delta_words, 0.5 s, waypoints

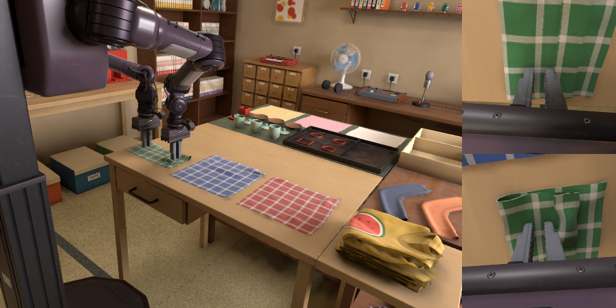R -184 538 1207, -1 100 -2, -61 -2 -79, 14. L -321 535 1307, -1 100 -2, -62 -2 -79, 14. Base. Camera 1332, 2 39 92, 100 -6 0

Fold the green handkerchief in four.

R left 3 down 3 near 3 tipaway 0 open 11 L left 2 down 2 near 2 tipaway 0 open 12 B500500500
